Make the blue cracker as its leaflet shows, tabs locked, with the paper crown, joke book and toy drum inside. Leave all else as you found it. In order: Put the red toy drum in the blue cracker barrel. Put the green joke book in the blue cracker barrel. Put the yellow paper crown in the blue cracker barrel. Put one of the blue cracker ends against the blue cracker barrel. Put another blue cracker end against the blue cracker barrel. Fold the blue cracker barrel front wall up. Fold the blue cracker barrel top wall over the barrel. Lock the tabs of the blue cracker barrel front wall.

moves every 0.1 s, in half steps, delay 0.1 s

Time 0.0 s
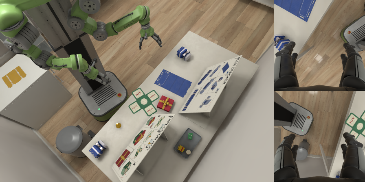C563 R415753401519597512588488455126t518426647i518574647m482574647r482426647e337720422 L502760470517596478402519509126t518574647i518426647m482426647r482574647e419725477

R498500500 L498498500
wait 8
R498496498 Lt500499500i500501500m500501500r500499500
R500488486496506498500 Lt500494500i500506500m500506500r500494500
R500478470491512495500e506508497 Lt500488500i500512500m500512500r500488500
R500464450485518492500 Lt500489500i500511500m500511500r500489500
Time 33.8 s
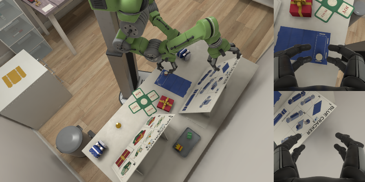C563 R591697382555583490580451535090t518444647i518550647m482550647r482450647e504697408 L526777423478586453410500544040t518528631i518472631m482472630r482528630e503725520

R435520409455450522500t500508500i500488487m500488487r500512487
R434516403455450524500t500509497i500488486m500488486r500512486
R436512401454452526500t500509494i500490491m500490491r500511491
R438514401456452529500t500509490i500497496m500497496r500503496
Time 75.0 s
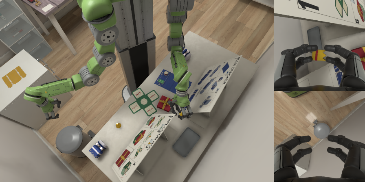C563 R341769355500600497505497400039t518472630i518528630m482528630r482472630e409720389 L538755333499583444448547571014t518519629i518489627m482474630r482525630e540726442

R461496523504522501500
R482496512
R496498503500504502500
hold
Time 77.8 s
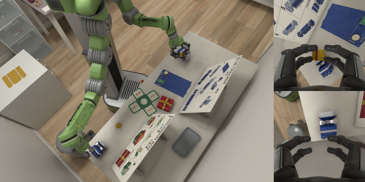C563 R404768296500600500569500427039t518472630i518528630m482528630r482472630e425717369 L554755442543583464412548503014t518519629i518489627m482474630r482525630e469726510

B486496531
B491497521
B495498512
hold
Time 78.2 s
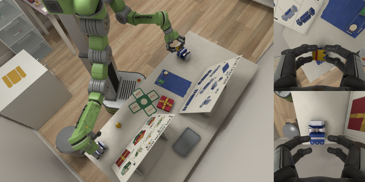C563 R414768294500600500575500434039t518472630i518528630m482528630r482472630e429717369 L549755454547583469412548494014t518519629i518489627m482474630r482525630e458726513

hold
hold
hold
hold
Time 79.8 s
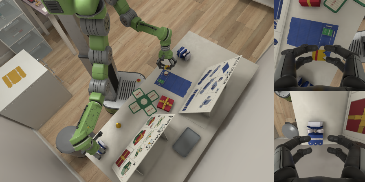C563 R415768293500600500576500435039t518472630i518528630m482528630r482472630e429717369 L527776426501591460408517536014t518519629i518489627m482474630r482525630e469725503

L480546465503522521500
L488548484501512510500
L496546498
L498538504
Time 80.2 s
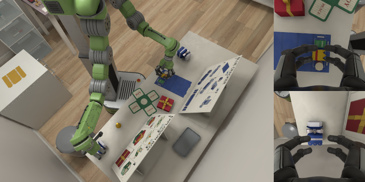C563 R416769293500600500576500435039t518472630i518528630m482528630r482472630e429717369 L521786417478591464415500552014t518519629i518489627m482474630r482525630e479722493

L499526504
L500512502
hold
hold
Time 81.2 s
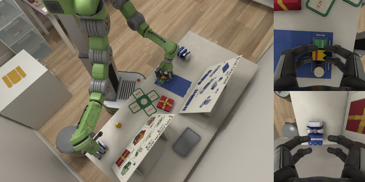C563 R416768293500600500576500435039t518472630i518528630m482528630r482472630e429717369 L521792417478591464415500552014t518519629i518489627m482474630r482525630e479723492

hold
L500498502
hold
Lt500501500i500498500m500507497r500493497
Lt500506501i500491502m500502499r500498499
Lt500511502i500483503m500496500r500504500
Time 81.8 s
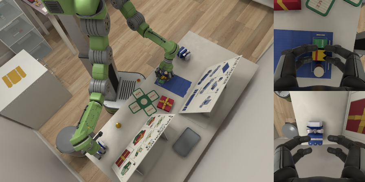C563 R416768293500600500576500435039t518472630i518528630m482528630r482472630e429717369 L521792417478591464415500552015t518519629i518488627m482474630r482525630e479723492

Lt500511502i500482503m500494500r500506501
Li500488502r500506501
hold
L498490502r500501500
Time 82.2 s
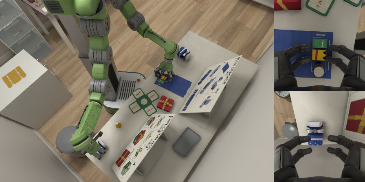C563 R416768293500600500576500435039t518472630i518528630m482528630r482472630e429717369 L521792417478591464415500552044t518531631i518471630m482469630r482531631e479723492

L498476502
L498462502
L500448502
L498448502500500502500
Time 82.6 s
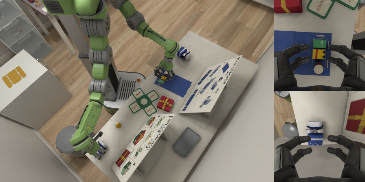C563 R416768293500600500576500435039t518472630i518528630m482528630r482472630e429717369 L521788417479591464415501552047t518532631i518469631m482468630r482532631e479722493

L498456502
L500472502
L500488502
hold
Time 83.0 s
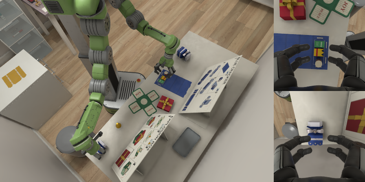C563 R416768293500600500576500435039t518472630i518528630m482528630r482472630e429717369 L521779418478591464415500552047t518532631i518469631m482468630r482532631e478721493

hold
Lm500500501
Lt500505505i500494505m500495506r500505505
Lt500517514i500481514m500482514r500518514
Lt500528515i500467515m500468515r500532515
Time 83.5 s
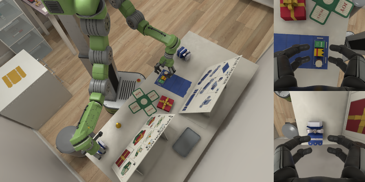C563 R416768293500600500576500435039t518472630i518528630m482528630r482472630e429717369 L521778417478590464415500552049t518533632i518468632m482467632r482533632e479720493

Lt500533509i500466509m500466509r500534509
Lt500522503
Lt500513500i500490500m500490500r500511500
Lm500497500r500503500
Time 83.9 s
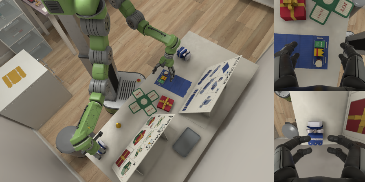C563 R416768293500600500576500435039t518472630i518528630m482528630r482472630e429717369 L521778417478590464415500552123t518568647i518429647m482429647r482571647e479720493

Lt500503499
L499498504500498498500t500495499i500503500m500503500r500497500
L506494515504490497500t500489500i500509500m500509500r500491500
L512490530507482495500t500488500i500511500m500511500r500488500
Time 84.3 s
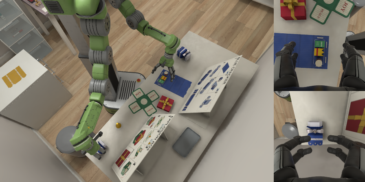C563 R416768293500600500576500435039t518472630i518528630m482528630r482472630e429717369 L522778418479591464414500551126t518570647i518428647m482428647r482572647e478721493

L522484547509472491500t500490500i500511500m500511500r500489500
L532480563512462487500t500494500i500511500m500511500r500489500
L541476576512452483500t500496500i500511500m500511500r500489500e469512534
L544474584512446481500t500496500i500511500m500510500r500489500e465512538
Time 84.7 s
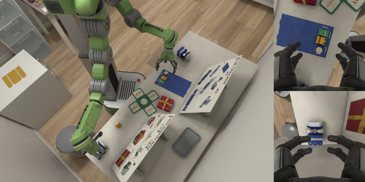C563 R416768293500600500576500435039t518472630i518528630m482528630r482472630e429717369 L528775429494594467404504529099t518558647i518443647m482443647r482557647e474721498

L547472589509442479500t500495500i500509500m500509500r500496500e463508538
L549472589505440476500t500493500i500504500m500504500r500496500e461506537
L551480589501440476500t500492500i500503500m500504500r500496500e461510535
L555486590497440477500t500501500i500505500m500504500r500494500e466510530
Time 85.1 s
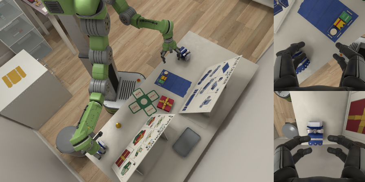C563 R416768293500600500576500435039t518472630i518528630m482528630r482472630e429717369 L539769448521595476403519487082t518551647i518452647m482452647r482549647e466724507

L560494586487444492500t500502500i500501500m500501500r500499500e483506520
L562500582473450507500t500497500r500499500e505500511
L558504570470458514500i500505500m500505500r500495500e517498506
L547508558474466515500t500497500i500499500m500500499r500500499e524498503
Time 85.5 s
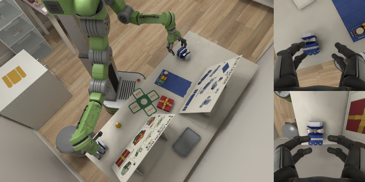C563 R415768293500600500576500435039t518472630i518528630m482528630r482472630e429717368 L553768465532591474416515448078t518548647i518454647m482454647r482546647e462725512

L535508543482476512500t500498500i500503500m500503500r500497500e522498503
L523504529487482508500t500499500i500497500m500498500r500503500e516498502
L510502515m500498500r500502500e508500501
Le502500500
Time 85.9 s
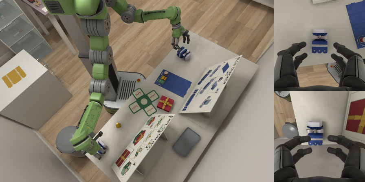C563 R416768293500600500576500435039t518472630i518528630m482528630r482472630e429717368 L560770473529590467426500433074t518546647i518455647m482456647r482544647e467724512

hold
hold
Re500488500 L498520498e498492500
L501540496e498496500
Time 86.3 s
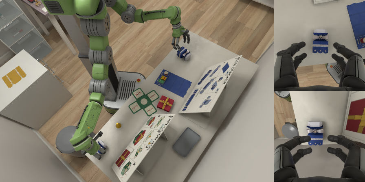C563 R415768293500600500576500435039t518472630i518528630m482528630r482472630e429717368 L560770473530590468426500433076t518546647i518454647m482454647r482546646e467724512

L501554494e498504500
Re500502500 L501558494e500514498
L502550496
L502538498
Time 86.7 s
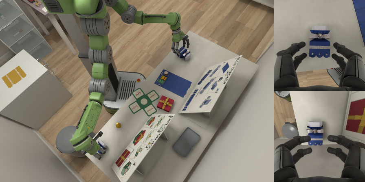C563 R416768293500600500576500435039t518472630i518528630m482528630r482472630e429716369 L560782471529590468425500433076t518546647i518454647m482454647r482546646e467725512

L500520500
hold
L498500502
hold
Lt500498500i500502500m500503500r500497500
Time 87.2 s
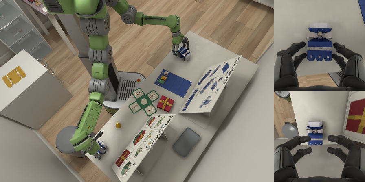C563 R416768293500600500576500435039t518472630i518528630m482528630r482472630e429716369 L560786471529590468426500433076t518546647i518454647m482454647r482546646e468726512

Lt500492500i500508500m500508500r500491500
Lt500489500i500511500m500512500r500488500
Lt500488500i500511500m500512500r500488500
Lt500489500i500512500m500512500r500488500
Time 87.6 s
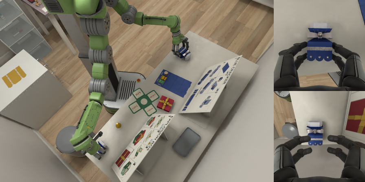C563 R416768293500600500576500435039t518472630i518528630m482528630r482472630e429715369 L560786471529590468426500433059t518537647i518462647m482463647r482537647e468726512

Lt500498499i500503499m500503499r500497499
Lt500496498i500508498m500509498r500493498
Lt500492497i500513497m500514497r500488497
Lt500491498
Lr500487498
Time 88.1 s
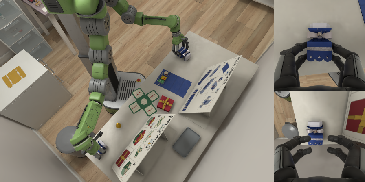C563 R416768293500600500576500435039t518472630i518528630m482528630r482472630e429716369 L560786471529590468426500433053t518534646i518465646m482466646r482534646e468726512

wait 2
L498480502
L498460502
L496440499
L493432493500504500500
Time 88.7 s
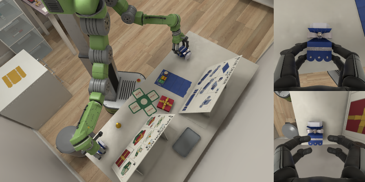C563 R416768293500600500576500435039t518472630i518528630m482528630r482472630e429715369 L560782471530590468426500433052t518534646i518465646m482466646r482534646e467725512

L480452483502526496500
L469484472505550493500
L459510460507564493500
L453522456505568491500
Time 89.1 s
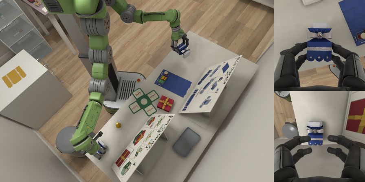C563 R415768293500600500576500435039t518472630i518528630m482528630r482472630e429716369 L556772467526590464414504448052t518534646i518465646m482466646r482534646e467723512

L451528456503570488500
L453526456502570488500
L459510458501570496500
L471492462499568504500
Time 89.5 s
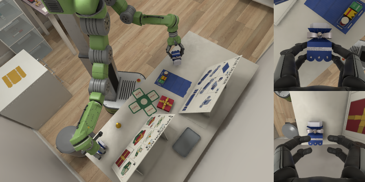C563 R416768293500600500576500435039t518472630i518528630m482528630r482472630e429716369 L546778457513590458401513498052t518534646i518465646m482466646r482534646e466725511

L482480467502566514500
L489476472505562521500
L496502481504544517500
L497534490503522508500
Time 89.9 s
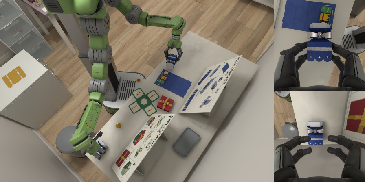C563 R415768293500600500576500435039t518472630i518528630m482528630r482472630e429716369 L540775449485590460411505546052t518534646i518465646m482466646r482534646e479720505

L496544498501508504500
L498536502
L498520504
hold
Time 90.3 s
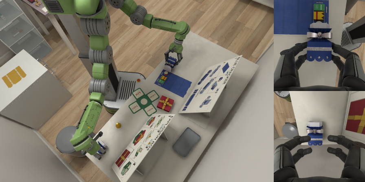C563 R416768293500600500576500435039t518472630i518528630m482528630r482472630e429716369 L540783448476590463416500555052t518534646i518465646m482466646r482534646e484720502

L500500502
hold
hold
L498502500
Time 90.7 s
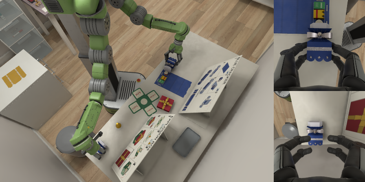C563 R416768293500600500576500435039t518472630i518528630m482528630r482472630e429716369 L540784448477590463416501555052t518534646i518465646m482466646r482534646e484720502

L499506496
L501508496
L500510500
hold
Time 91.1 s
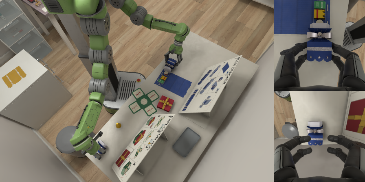C563 R416768293500600500576500435039t518472630i518528630m482528630r482472630e429716369 L540786447477590463416501555052t518534646i518465646m482466646r482534646e485720502

hold
L498504504
L498506504500498500500
L498506504500494500500
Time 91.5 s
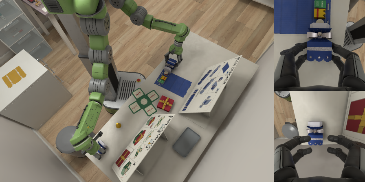C563 R415768293500600500576500435039t518472630i518528630m482528630r482472630e429716369 L540786447477590463416501554052t518534646i518466646m482466646r482534646e485721502

L496506503500494500500
L496506503500496500500
hold
hold
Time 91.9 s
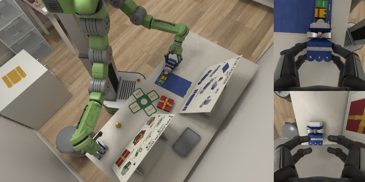C563 R415768293500600500576500435039t518472630i518528630m482528630r482472630e429716369 L540786447478590462414501552052t518534646i518466646m482466646r482534646e484721502

L496506514500502500500
L497506526500504500500
L496506532500506500500
L496506532500506500500
L498506534500506500500
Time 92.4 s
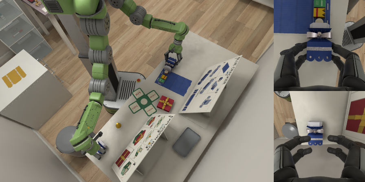C563 R415769293500600500576500435039t518472630i518528630m482528630r482472630e429716369 L540786450478590462416502554052t519533646i518465646m482466646r482534646e483721504

L498506532500506500500
L496506528
L495506524500498500500
L492506517500492500500
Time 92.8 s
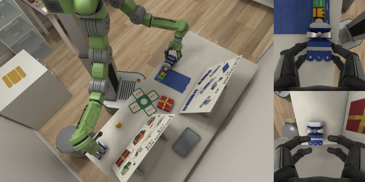C563 R415768293500600500576500435039t518472630i518528630m482528630r482472630e429716369 L540786456477590463418502557052t519533646i518465646m482466646r482534646e483721505

L491506511500488500500
L493506507500490502500
hold
L496506503500500500500
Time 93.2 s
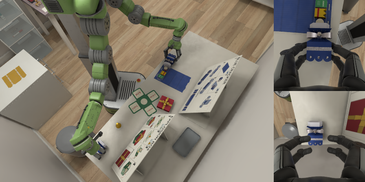C563 R416768293500600500576500435039t518472630i518528630m482528630r482472630e429716369 L539786458479590461414502551052t519533646i518465646m482466646r482534646e480722507

hold
Rt500500501
Rt500495506i500506506m500505506r500495506
Rt500484513i500520514m500519514r500480514
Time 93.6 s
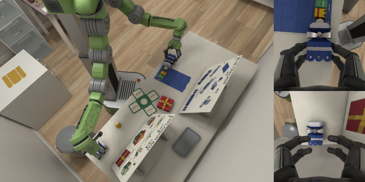C563 R416768293500600500576500435040t518472631i518528631m482529631r482472631e429716369 L540786458479590461414502551052t519533646i518465646m482466646r482534646e480722507

Rt500467516i500535516m500535516r500465516
Rt500465510i500537509m500538509r500462509
Rt500475503m500525502
Rt500486499i500512499m500511499r500489499
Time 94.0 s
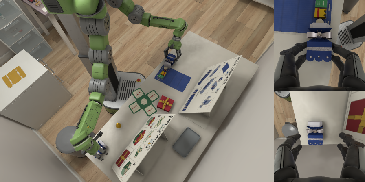C563 R415768293500600500576500435115t518436648i518567647m482568647r482432647e429716369 L540786458479590461414502551052t519533646i518465646m482466646r482534646e480722507

hold
Rt500497499i500501500r500499500
Rt500504499i500496500m500497500r500503500
Rt500511500i500490500m500491500r500509500
Rt500512500i500488500m500488500r500512500
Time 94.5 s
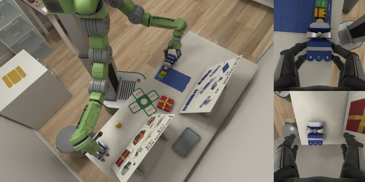C563 R415768293500600500576500435126t518428647i518573647m482573647r482427647e429716369 L540786458479590461414502551052t519533646i518465646m482466646r482534646e480722507

Rt500510500i500488500m500489500r500511500
Rt500506500i500488500m500489500r500511500
Rt500504500i500488500m500489500r500511500
Rt500504500i500489500m500489500r500511500
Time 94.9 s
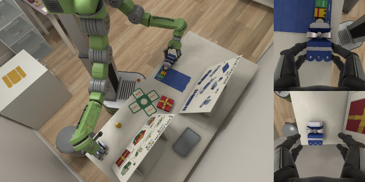C563 R415768293500600500576500435100t518442647i518557647m482559647r482442647e429716369 L540786458479590461414502551052t519533646i518465646m482466646r482534646e480722507

Rt500506500i500495500m500496500r500504500
Rt500508500i500496500m500496500r500504500
Rt500508500m500496500r500504500
Rt500499500i500493500m500493500r500507500
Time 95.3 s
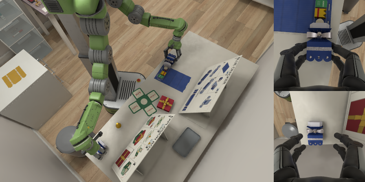C563 R415768293500600500576500435083t518449647i518548647m482550647r482451647e429716369 L540786458479590461414502551052t519533646i518465646m482466646r482534646e480722507

Rt500498500i500499500m500499500r500501500
Rt500499500m500500499r500500499
Rt500505500i500496500m500495500r500505500
Rt500503500i500501500m500501500r500499500
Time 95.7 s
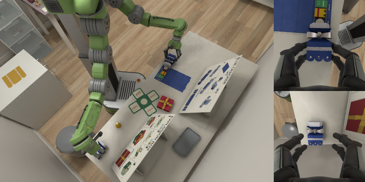C563 R415768293500600500576500435079t518450647i518545647m482546646r482455646e429716369 L540786458479590461414502551052t519533646i518465646m482466646r482534646e480722507

Rt500503500m500501500r500499500
hold
Lt500493499m500513497
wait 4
R499496504
hold
hold
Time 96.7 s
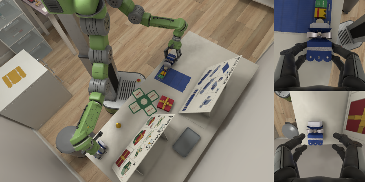C563 R416768293500600500576500435075t518454647i518546647m482546646r482454646e429716369 L540786458479590461414502551052t519533646i518465646m482466646r482534646e480722507

R500498502
hold
R490506501500502500500
R470518498500506500500
R466538500500506500500
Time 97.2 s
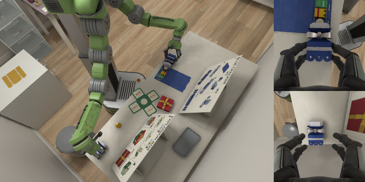C563 R414769293500600500575500434075t518454647i518546647m482546646r482454646e429716369 L540786458479590461414502551052t519533646i518465646m482466646r482534646e480722507

R478560499
R492566501
R498558502
R499538504
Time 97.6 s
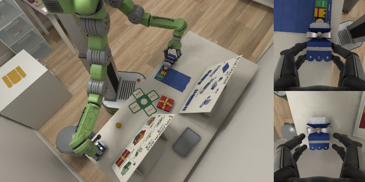C563 R410782293500600501574501432075t518454647i518546647m482546646r482454646e427716368 L539786458479590461414502551052t519533646i518465646m482466646r482534646e480722507

R499514504
R500502502
hold
R500498502
Rt500505500i500495500m500494500r500506500
